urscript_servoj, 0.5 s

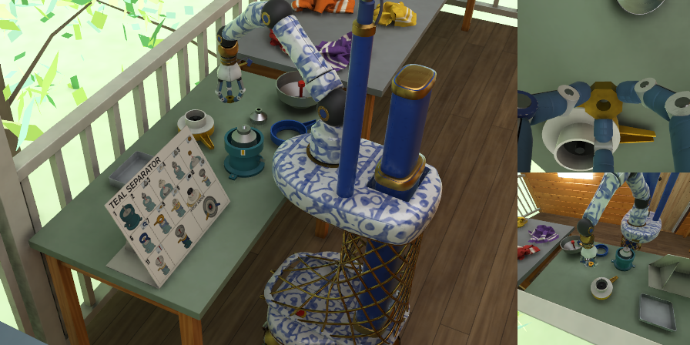R joints 19 49 -1 83 0 49 -149, 567 -186 861, -1 -1 -100, -62 78 0, 27, tips 0 -21 145, 18 10 145, -20 11 146. Torso joints 544. Base. Camera -616 1555 2242, 40 -66 -64, -85 -52 1
servoj([0.3311, 0.8467, -0.0225, 1.4500, 0.0073, 0.8565, -2.5949])
rq_move(206)
set_thumb([0.000, -0.021, 0.145])
set_index([0.018, 0.010, 0.145])
set_middle([-0.020, 0.011, 0.146])
set_torso([0.544])
set_base([0.000, 0.000, 0.0000])

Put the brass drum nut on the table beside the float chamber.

servoj([0.3412, 1.1626, -0.1004, 1.0798, 0.1074, 0.9037, -2.3890])
rq_move(232)
set_thumb([0.000, 0.002, 0.133])
set_index([-0.010, -0.004, 0.127])
set_middle([0.010, -0.007, 0.125])
set_torso([0.542])
set_base([0.000, 0.000, 0.0003])
